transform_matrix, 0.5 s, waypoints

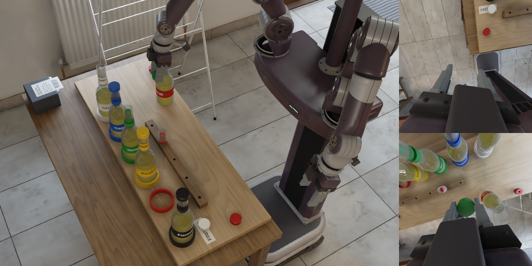R 445 -342 291, 17 -3 -99, -15 -99 0, 40. L 304 346 336, 19 -8 -98, -35 -94 0, 60. Base. Camera 986 795 1478, -35 -53 -77, -86 51 4
right matrix: 0.974 -0.151 0.168 0.445 -0.149 -0.988 -0.029 -0.342 0.170 0.003 -0.985 0.291; gripper: 0.040
left matrix: 0.918 -0.350 0.189 0.304 -0.342 -0.937 -0.076 0.346 0.204 0.005 -0.979 0.336; gripper: 0.060
base: 0.000 0.000 0.000

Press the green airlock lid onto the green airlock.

right matrix: 0.977 -0.120 0.176 0.570 -0.119 -0.993 -0.020 -0.261 0.177 -0.001 -0.984 0.320; gripper: 0.031
left matrix: 0.918 -0.350 0.189 0.305 -0.342 -0.937 -0.077 0.346 0.204 0.006 -0.979 0.336
